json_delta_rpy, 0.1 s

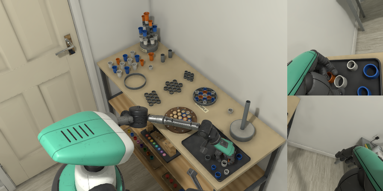R 454 -229 262, 0 0 -100, 100 0 0, 96, tips 15 -12 123, 21 106 124, 4 106 125, -13 107 122, -28 104 102. L 629 95 31, 2 -3 -100, -82 57 -3, 18, tips 15 -24 124, 15 -69 126, 6 -43 74, -10 -40 66, -21 -39 59. Base. Camera 154 -680 1395, 11 69 -71, 97 -23 -8

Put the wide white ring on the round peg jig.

{"left": {"position": {"x": 0.2, "y": 0.3, "z": -1.5}, "grip": 0.11, "thumb": {"thumb_x": 0.0, "thumb_y": -1.4, "thumb_z": 0.0}, "index": {"index_x": 0.0, "index_y": 1.3, "index_z": 0.4}}}
